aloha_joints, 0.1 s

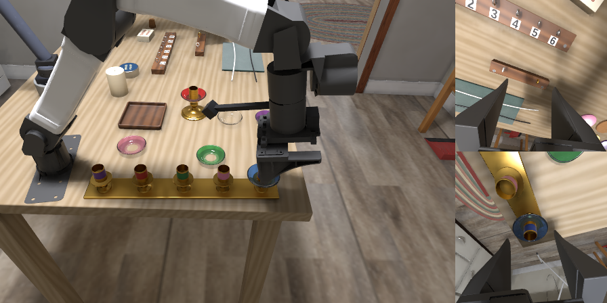R joints -16 37 65 67 90 1, 478 -421 75, 18 -6 -98, 29 96 0, 75. L joints 1 26 75 81 90 1, 397 296 113, -2 1 -100, -1 100 1, 75. Camera 325 -802 471, 15 72 -68, 99 -17 4
[0.010, 0.453, 1.302, 1.411, 1.576, 0.024, 1.00, -0.281, 0.650, 1.129, 1.172, 1.575, 0.012, 0.99]

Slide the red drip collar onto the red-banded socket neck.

[0.010, 0.453, 1.302, 1.411, 1.576, 0.024, 1.00, -0.256, 0.618, 1.108, 1.232, 1.575, 0.002, 0.99]
